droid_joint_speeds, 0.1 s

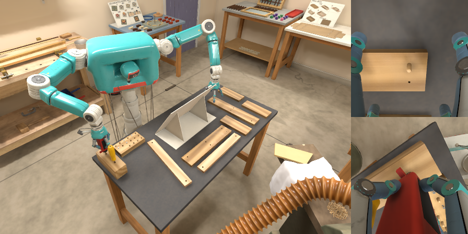R joints 80 56 -88 95 -89 71 110, 482 -247 150, 1 1 -100, -58 82 0, 36, tips 0 -23 122, 24 0 122, 0 26 122, -25 0 122. L joints 22 111 -77 111 -86 33 -104, 200 596 67, 0 1 -100, -36 -93 -1, 126, tips 0 72 123, 73 0 123, 0 -72 123, -72 0 123. Torso joints 494. Base. Camera 1374 -197 1033, -70 29 -65, 38 93 1

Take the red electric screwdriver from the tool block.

[0.00, 0.00, 0.00, 0.00, 0.00, 0.00, 0.00, 0.83, 0.000, 0.000, 0.000, 0.000, 0.000, 0.000, 0.000, 0.000, 0.000, 0.000, 0.000, 0.000, 0.00, 0.00, 0.00, 0.00, 0.00, 0.00, 0.00, 0.00, 0.000, 0.000, 0.000, 0.000, 0.000, 0.000, 0.000, 0.000, 0.000, 0.000, 0.000, 0.000, 0.000, 0.000, 0.000, 0.00]
